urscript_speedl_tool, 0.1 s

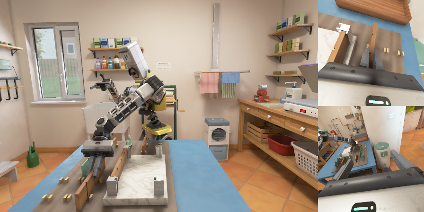R -464 81 1335, -7 17 -98, -100 0 7, 110. L -238 330 554, -1 60 -80, -100 0 1, 12. Base. Camera 403, 0 17 99, 100 2 0

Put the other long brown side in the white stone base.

speedl(in_tool([0.000, 0.000, 0.000, 0.00, 0.00, 0.00]), a=5) # right
rq_move(0) # right
speedl(in_tool([0.065, 0.009, -0.175, -0.47, -0.01, 0.34]), a=5) # left
rq_move(254) # left
set_base([0.000, 0.000, 0.00])
